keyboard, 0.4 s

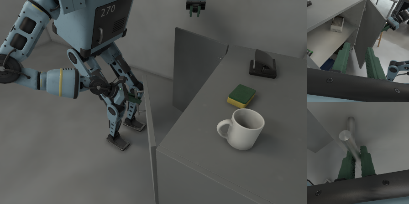R -97 592 683, 77 60 19, 23 0 -97, 12. L 220 349 1134, -20 32 -93, -98 -1 21, 30. Camera 1275, -3 66 75, 100 4 0

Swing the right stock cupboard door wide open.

R> a77 f1 s28 q8 x12 L> d6 f23 s95 i2 q10 j6
